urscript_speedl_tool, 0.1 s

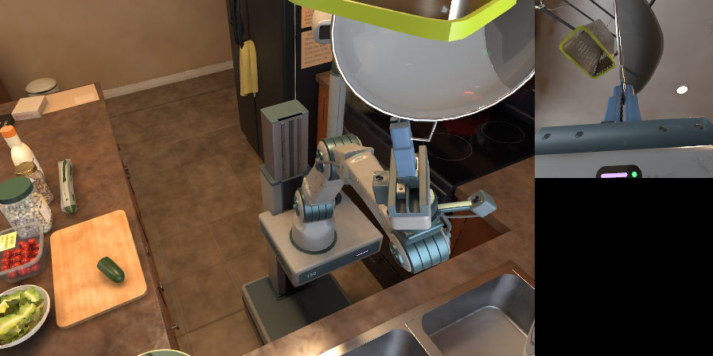R 142 268 387, -29 -96 0, 26 -7 96, 4. Camera 1875, -3 66 75, 100 5 0

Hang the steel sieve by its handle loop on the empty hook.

speedl(in_tool([-0.010, 0.010, -0.026, 0.00, 0.00, 0.00]), a=5)
rq_move(255)
